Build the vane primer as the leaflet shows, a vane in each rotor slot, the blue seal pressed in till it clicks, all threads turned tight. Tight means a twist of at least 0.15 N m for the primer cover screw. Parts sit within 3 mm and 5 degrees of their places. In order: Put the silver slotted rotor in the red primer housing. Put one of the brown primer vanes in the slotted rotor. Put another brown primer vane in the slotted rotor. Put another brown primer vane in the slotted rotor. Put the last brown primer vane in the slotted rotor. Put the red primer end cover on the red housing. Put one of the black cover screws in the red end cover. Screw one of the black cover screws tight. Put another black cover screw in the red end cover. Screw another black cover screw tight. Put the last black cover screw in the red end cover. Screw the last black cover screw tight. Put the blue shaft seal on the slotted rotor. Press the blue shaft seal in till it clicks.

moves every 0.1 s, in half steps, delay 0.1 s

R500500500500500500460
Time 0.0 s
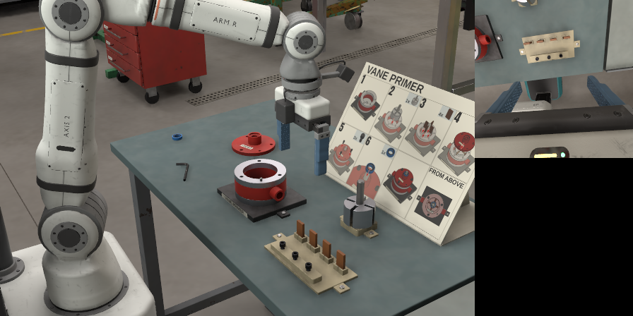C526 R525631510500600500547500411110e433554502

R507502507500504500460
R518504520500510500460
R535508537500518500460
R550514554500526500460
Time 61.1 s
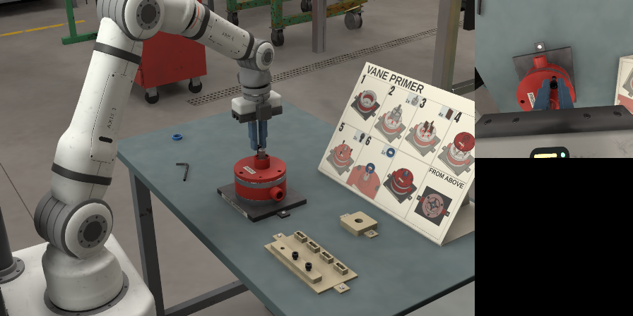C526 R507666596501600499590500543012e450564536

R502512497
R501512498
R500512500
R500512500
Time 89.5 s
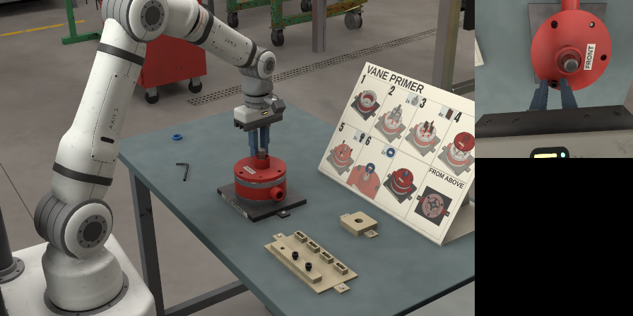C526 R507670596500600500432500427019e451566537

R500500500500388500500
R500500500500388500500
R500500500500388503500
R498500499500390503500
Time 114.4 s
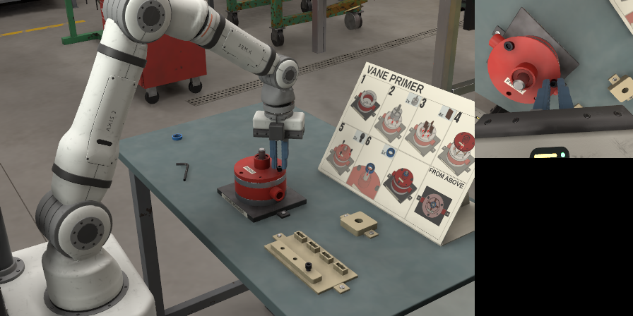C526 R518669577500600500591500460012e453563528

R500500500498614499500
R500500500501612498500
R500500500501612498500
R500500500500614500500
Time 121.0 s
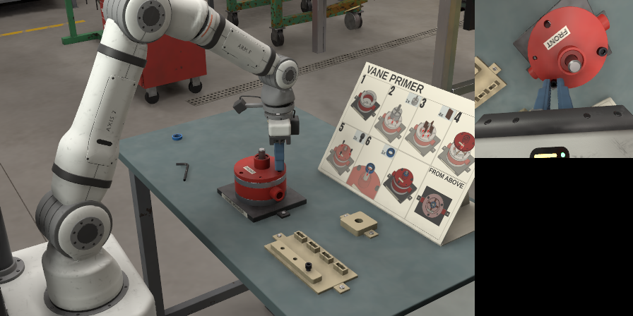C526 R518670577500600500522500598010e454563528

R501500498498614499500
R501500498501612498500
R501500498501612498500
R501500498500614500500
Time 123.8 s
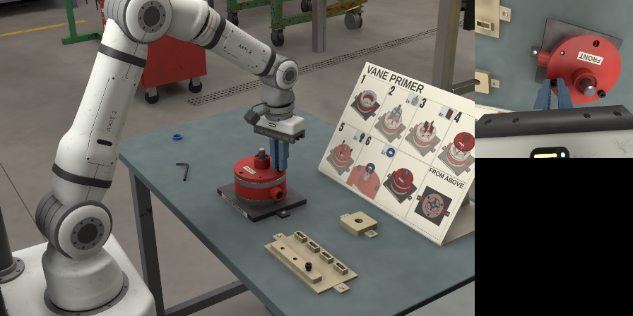C526 R518670577500600500424500565010e454564528

R500500500501500498510
R500500500501500498509
R500500500500500500500
hold
R500500500500474500500
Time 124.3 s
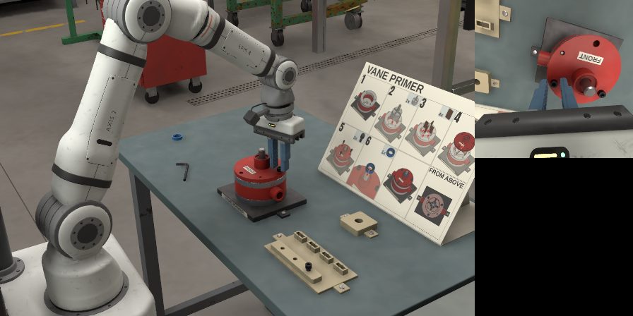C526 R518670577500600500424500565019e454563528

R500500500500430500500
R500500500500400500500
R500500500500388500500
R500498500500386500500
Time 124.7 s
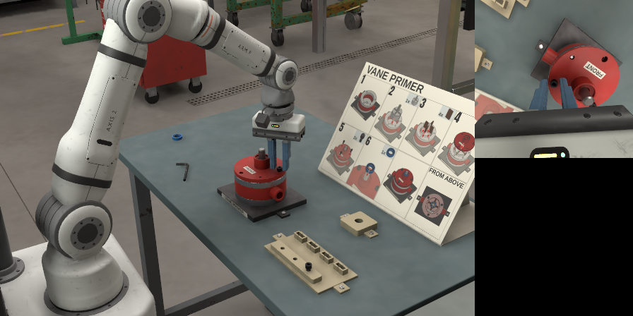C526 R518670577501600500401501517019e454563528

R500498500499386502500
R500500500499386502500
R500500500500386500500
R498500499500386500500
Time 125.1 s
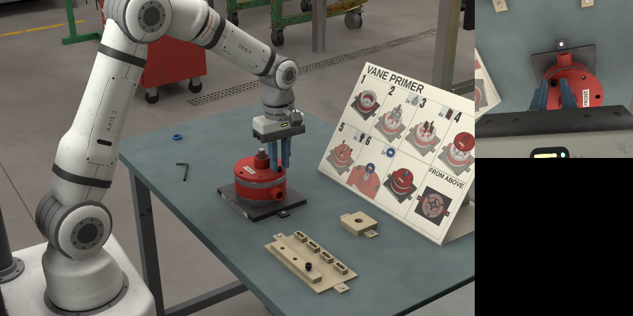C526 R518670577500600500422500438019e454563528

R498500499499386502500
R500500500499386502500
R502500501502388501500
R500498500502388501500
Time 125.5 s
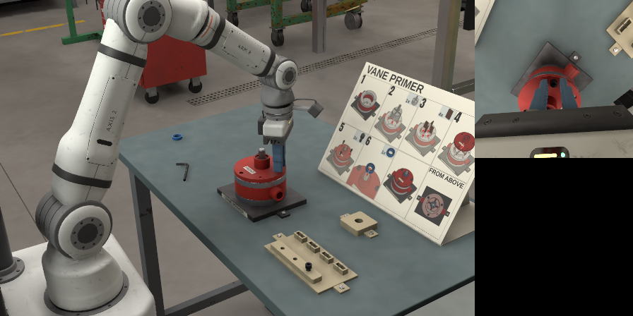C526 R518670577500600500493500400019e454563528

R498500499500386500500
R500500500500386500500
R500500500500386500500
R500498500500386500500
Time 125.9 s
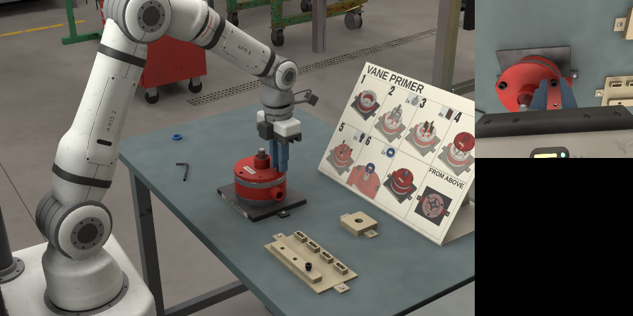C526 R518670577500600501569500428019e454563528

R500500500498386499500
R500500500498386499500
R500500500499386502500
R500498500499388502500
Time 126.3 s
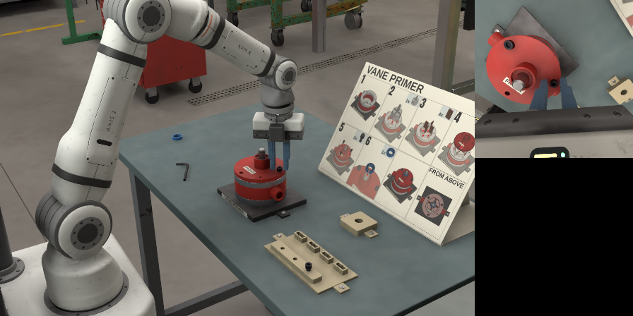C526 R518670577501600500600499503019e454564528

R500500500500388500500
R498500499500386500500
R498500499500386500500
R500498500500386500500
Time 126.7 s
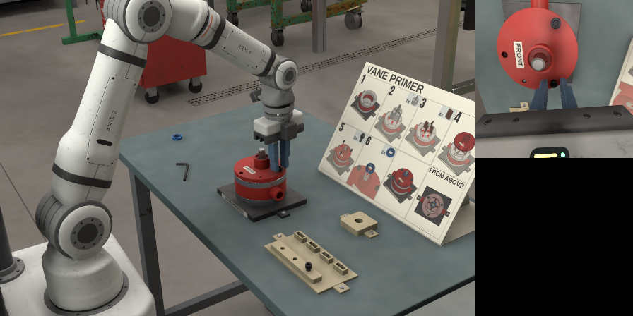C526 R518670577500600500565500576019e454563528

R500500500500386500500
R500500500499386502500
R501500498499386502500
R500500500500412500500
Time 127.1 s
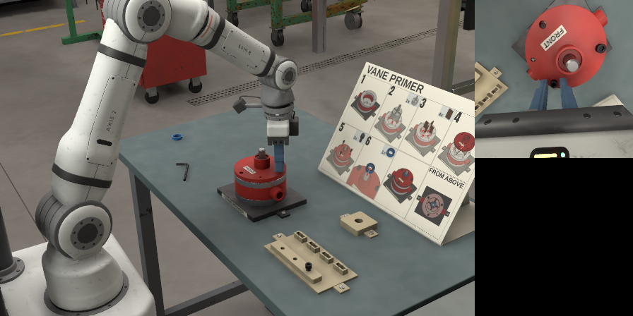C526 R518670577500600500487501599019e454564528

R500500500500456500500
hold
hold
R498498499502500501481
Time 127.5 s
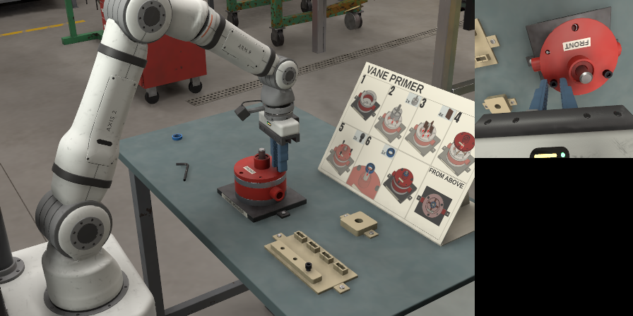C526 R518670577500600499459501591019e454564529

R498498499
hold
hold
hold
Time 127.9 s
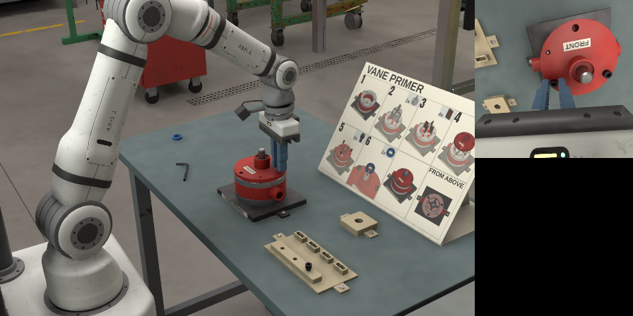C526 R518670577500600500458500591012e454563528

hold
R500500500500526500500
R500500500498570499500
R500500500498602499500
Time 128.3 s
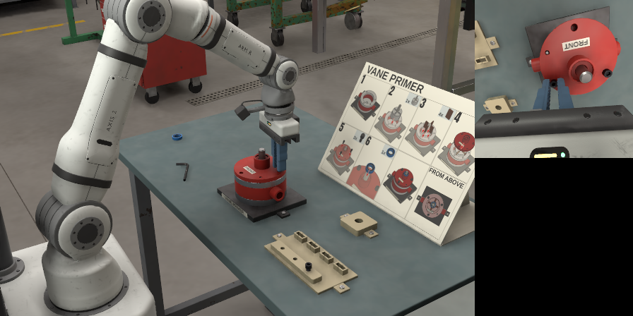C526 R518670577500600500471500596012e454563528

R500500500501612498500
R500500500501612498500
R501500498500612500500
R501500498500614500500
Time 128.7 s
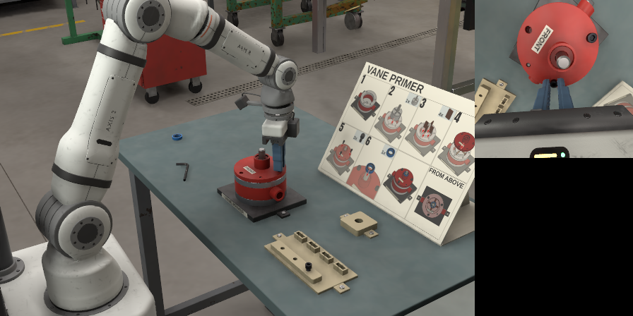C526 R518670577501600500550499587012e453563528

R501500498500614500500
R501500498498614499500
R501500498498614499500
R501500498500614500500
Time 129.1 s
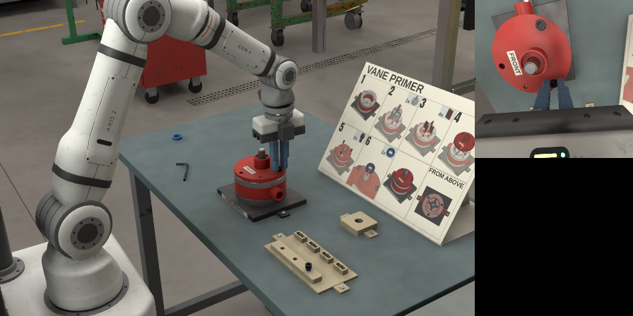C526 R518670577501600500598500521012e454563528

R500500497500614500500
R500500497500614500500
R498500499500612500500
R498500499500612500500
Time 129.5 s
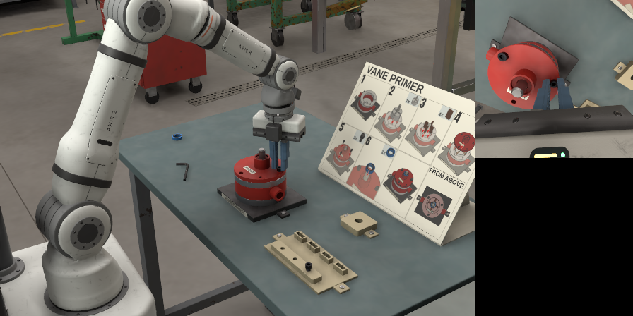C526 R518670577500600500581500442012e454563528

R498500499498614499500
R498500499498614499500
R498500499500614500500
R498500499500614500500
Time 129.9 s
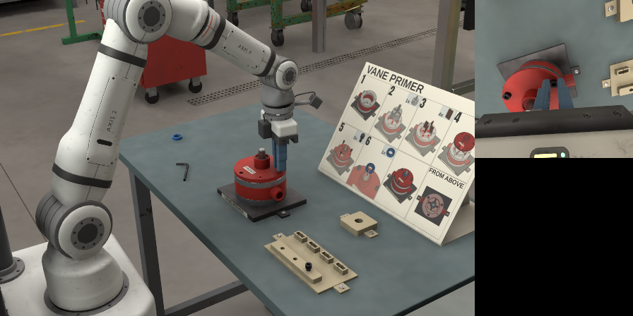C526 R518670577501600500512500401012e454563528

R498500499500614500500
R498500499500612500500
R500500500500612500500
R500500500500614500500
